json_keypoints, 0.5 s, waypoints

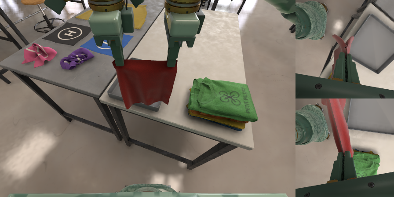R 437 -62 301, 0 1 -100, 100 1 0, 2. L 435 73 305, 1 0 -100, 100 1 1, 2. Base. Head 0 54. Camera 160 0 515, 59 0 -81, 0 -100 0
{"right": {"points": [436.2, -62.2, 421.3, 425.6, -61.7, 301.2, 447.8, -61.4, 301.3]}, "left": {"points": [434.5, 73.7, 424.8, 446.1, 73.3, 304.8, 424.4, 73.1, 304.7]}, "base": [0.0, 0.0, 0.000], "head": [0.000, 0.944]}

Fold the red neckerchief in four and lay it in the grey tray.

{"right": {"points": [434.7, -61.8, 421.2, 425.2, -61.7, 301.1, 446.1, -61.6, 301.3]}, "left": {"points": [434.1, 73.1, 424.7, 445.2, 72.9, 304.8, 424.9, 72.7, 304.6]}, "base": [52.9, 68.0, -0.135]}
